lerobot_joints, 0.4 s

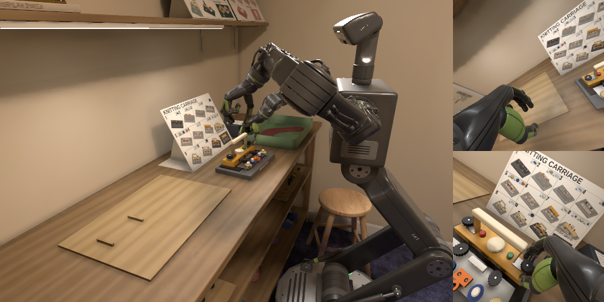R joints 80 69 -91 125 50 -58 73, 454 -228 78, 1 20 -98, 100 -4 0, 29, tips 15 25 124, 23 69 125, 6 69 125, -10 40 64, -21 39 59. L joints 137 57 -104 128 92 -82 70, 393 190 305, -1 0 -100, -100 1 1, 31, tips 15 -23 124, 24 -69 125, 6 -70 125, -10 -40 66, -21 -39 60. Torso joints 369. Base. Camera 149 1107 574, 28 -89 -37, -96 -29 -1
{"right_j1.pos": 79.7, "right_j2.pos": 69.1, "right_j3.pos": -90.9, "right_j4.pos": 124.9, "right_j5.pos": 50.3, "right_j6.pos": -57.7, "right_j7.pos": 73.4, "right_grip.pos": 31, "right_thumb_x.pos": 14.8, "right_thumb_y.pos": 24.6, "right_thumb_z.pos": 124.1, "right_index_x.pos": 23.4, "right_index_y.pos": 69.1, "right_index_z.pos": 125.3, "right_middle_x.pos": 6.0, "right_middle_y.pos": 69.0, "right_middle_z.pos": 125.3, "right_ring_x.pos": -9.9, "right_ring_y.pos": 39.8, "right_ring_z.pos": 64.4, "right_little_x.pos": -21.2, "right_little_y.pos": 38.9, "right_little_z.pos": 59.1, "left_j1.pos": 137.2, "left_j2.pos": 56.7, "left_j3.pos": -104.3, "left_j4.pos": 127.9, "left_j5.pos": 91.5, "left_j6.pos": -81.9, "left_j7.pos": 70.0, "left_grip.pos": 33, "left_thumb_x.pos": 14.9, "left_thumb_y.pos": -23.3, "left_thumb_z.pos": 124.0, "left_index_x.pos": 23.6, "left_index_y.pos": -69.4, "left_index_z.pos": 125.2, "left_middle_x.pos": 5.7, "left_middle_y.pos": -69.9, "left_middle_z.pos": 125.1, "left_ring_x.pos": -9.7, "left_ring_y.pos": -40.2, "left_ring_z.pos": 66.0, "left_little_x.pos": -21.4, "left_little_y.pos": -38.8, "left_little_z.pos": 59.7, "t1.pos": 369.1, "forward.pos": 0.0, "left.pos": 0.0, "turn_left.pos": 0.0}

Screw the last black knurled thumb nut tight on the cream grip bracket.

{"right_j1.pos": 84.7, "right_j2.pos": 71.0, "right_j3.pos": -95.5, "right_j4.pos": 115.8, "right_j5.pos": 77.4, "right_j6.pos": -42.7, "right_j7.pos": 29.5, "right_grip.pos": 30, "right_thumb_x.pos": 15.0, "right_thumb_y.pos": 25.0, "right_thumb_z.pos": 124.2, "right_index_x.pos": 23.4, "right_index_y.pos": 68.2, "right_index_z.pos": 125.2, "right_middle_x.pos": 6.0, "right_middle_y.pos": 69.3, "right_middle_z.pos": 125.3, "right_ring_x.pos": -9.9, "right_ring_y.pos": 39.9, "right_ring_z.pos": 65.8, "right_little_x.pos": -21.0, "right_little_y.pos": 39.0, "right_little_z.pos": 58.6, "left_j1.pos": 137.3, "left_j2.pos": 56.6, "left_j3.pos": -104.3, "left_j4.pos": 127.8, "left_j5.pos": 91.7, "left_j6.pos": -82.0, "left_j7.pos": 69.9, "left_grip.pos": 33, "left_thumb_x.pos": 14.8, "left_thumb_y.pos": -23.3, "left_thumb_z.pos": 124.0, "left_index_x.pos": 23.6, "left_index_y.pos": -69.3, "left_index_z.pos": 125.2, "left_middle_x.pos": 5.7, "left_middle_y.pos": -70.1, "left_middle_z.pos": 124.3, "left_ring_x.pos": -9.7, "left_ring_y.pos": -40.3, "left_ring_z.pos": 65.6, "left_little_x.pos": -21.2, "left_little_y.pos": -38.7, "left_little_z.pos": 59.7, "t1.pos": 367.9, "forward.pos": 0.0, "left.pos": 0.0, "turn_left.pos": 0.0}
